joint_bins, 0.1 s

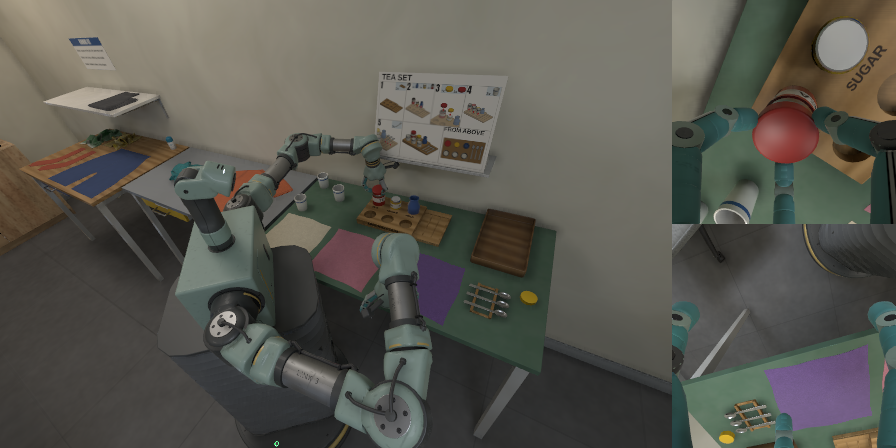R joints 97 43 -75 119 -124 132 120, 410 -190 197, 0 0 -100, 0 100 0, 142, tips 0 -82 147, 71 41 147, -71 41 147. L joints 103 58 -107 81 -124 97 -78, 564 476 108, 15 16 -98, 32 -94 -10, 51, tips 0 35 146, 28 -16 146, -29 -17 146. Torso joints 272. Base. Camera 271 -587 892, 6 75 -66, 97 -19 -13

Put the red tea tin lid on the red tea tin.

128 128 128 128 128 128 128 255 128 128 128 128 128 128 128 128 128 127 128 128 128 128 128 129 66 128 128 128 128 128 128 128 128 128 128 128 128 128
